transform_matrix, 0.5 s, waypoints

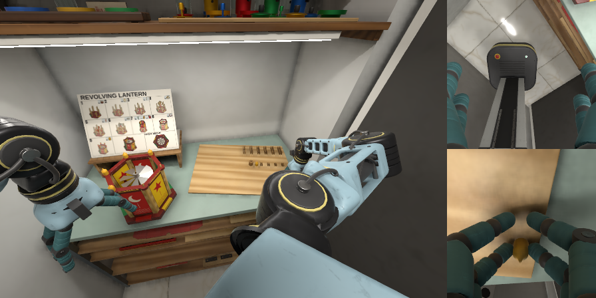R 61 -708 827, 0 0 -100, -82 -58 0, 10, tips 19 -13 130, 19 13 130, -19 14 130, -19 -16 130. L 403 -81 1115, 0 0 -100, 0 -100 0, 112, tips 19 66 131, 19 -66 131, -19 -66 131, -19 66 131. Base. Head -60 39. Camera 95 -77 1460, 39 -67 -63, -86 -50 0
right matrix: 0.578 -0.816 -0.001 0.061 -0.816 -0.578 0.000 -0.708 -0.001 0.001 -1.000 0.827; gripper: 0.010; thumb: 0.019 -0.013 0.130; index: 0.019 0.013 0.130; middle: -0.019 0.014 0.130; ring: -0.019 -0.016 0.130
left matrix: 1.000 0.000 -0.002 0.403 0.000 -1.000 0.002 -0.081 -0.002 -0.002 -1.000 1.115; gripper: 0.112; thumb: 0.019 0.066 0.131; index: 0.019 -0.066 0.131; middle: -0.019 -0.066 0.131; ring: -0.019 0.066 0.131
base: 0.000 0.000 0.000
head: -1.044 0.684

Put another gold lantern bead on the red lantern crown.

right matrix: 0.585 -0.811 0.005 0.119 -0.811 -0.585 -0.008 -0.669 0.009 0.001 -1.000 0.864; gripper: 0.012; thumb: 0.019 -0.015 0.131; index: 0.019 0.014 0.131; middle: -0.019 0.015 0.131; ring: -0.019 -0.014 0.131
left matrix: 1.000 0.000 -0.001 0.403 0.000 -1.000 0.001 -0.081 -0.001 -0.001 -1.000 1.115
head: -1.041 0.685
